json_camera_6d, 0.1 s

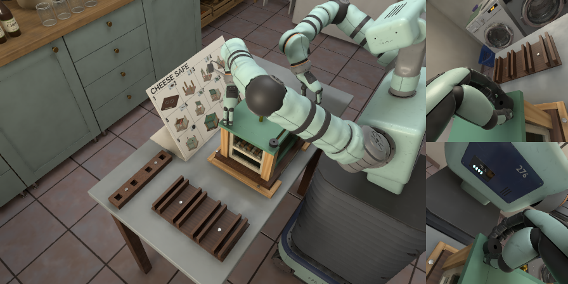R 323 -136 1051, 1 65 76, 62 59 -52, 19, tips 10 24 104, 20 54 104, 7 57 105. L 50 -76 1000, 1 65 76, 7 -75 65, 18, tips 15 -24 104, 20 -57 106, 4 -53 105. Base. Camera 917, 0 -65 -76
{"right": {"position": [0.323, -0.136, 1.051], "rotation": [0.781, -0.479, 0.401, 0.625, 0.586, -0.516], "gripper": 0.019, "thumb": [0.010, 0.024, 0.104], "index": [0.020, 0.054, 0.104], "middle": [0.007, 0.057, 0.105]}, "left": {"position": [0.050, -0.076, 1.000], "rotation": [-0.998, -0.045, 0.050, 0.067, -0.754, 0.653], "gripper": 0.018, "thumb": [0.015, -0.024, 0.104], "index": [0.020, -0.057, 0.106], "middle": [0.004, -0.053, 0.105]}, "base": [0.000, 0.000, 0.000]}

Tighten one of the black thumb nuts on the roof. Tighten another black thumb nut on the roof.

{"right": {"position": [0.321, -0.136, 1.052], "rotation": [0.800, -0.461, 0.385, 0.600, 0.600, -0.528], "gripper": 0.019, "thumb": [0.010, 0.023, 0.104], "index": [0.020, 0.055, 0.105], "middle": [0.007, 0.057, 0.105]}, "left": {"position": [0.047, -0.078, 0.999], "rotation": [-0.994, -0.083, 0.070, 0.108, -0.754, 0.648], "gripper": 0.019, "thumb": [0.015, -0.023, 0.104], "index": [0.020, -0.058, 0.106], "middle": [0.004, -0.054, 0.105]}, "base": [0.000, 0.000, 0.000]}
